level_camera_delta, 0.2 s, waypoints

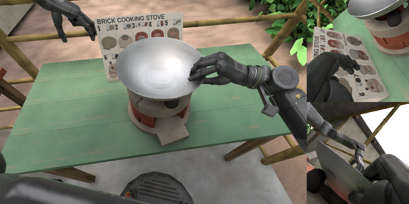R 121 313 306, -81 54 23, -55 -84 4, 0, tips 16 37 125, 22 53 126, 4 51 125, -12 51 121, -27 50 109. L -277 282 486, 0 100 0, -98 0 -18, 85, tips 15 4 125, 24 -96 126, 6 -96 125, -10 -40 66, -21 -39 60. Base. Head 11 52. Camera 1341, -1 82 57, 100 1 0

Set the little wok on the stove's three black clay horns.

R500500500501500501509t500494500i499508500m500507500r500507500l500508500 L500500500501501501501t500500500i500500500m500500500r500500499l500500500 B500500500
